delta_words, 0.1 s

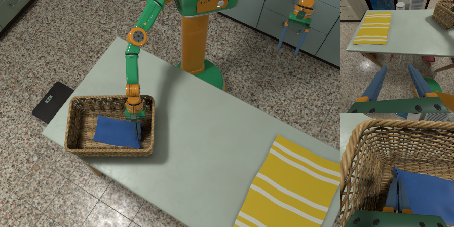R -181 1438 505, 1 83 -56, -100 4 3, 3. L 433 1236 798, -24 77 -59, -93 0 38, 60. Camera 2274, -3 92 39, 100 3 0

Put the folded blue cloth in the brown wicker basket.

R right 3 ccw 1 tipright 1 open 35 L right 0
